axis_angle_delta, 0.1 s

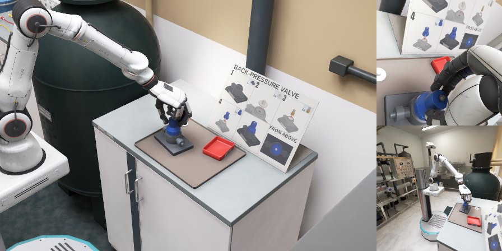R 602 -228 979, 1 -1 -100, 66 -75 2, 34, tips 23 39 176, 34 94 178, 8 95 178, -14 61 80, -31 59 72. Camera -477 -1286 2055, 60 54 -59, 68 -73 2

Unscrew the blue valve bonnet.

position: 0.0 0.0 0.0; gripper: 4.4; thumb: -0.2 -0.6 0.0; index: -0.1 0.5 0.0; middle: 0.0 0.4 -0.1; ring: 0.0 -0.2 0.4; little: 0.0 -0.2 0.4
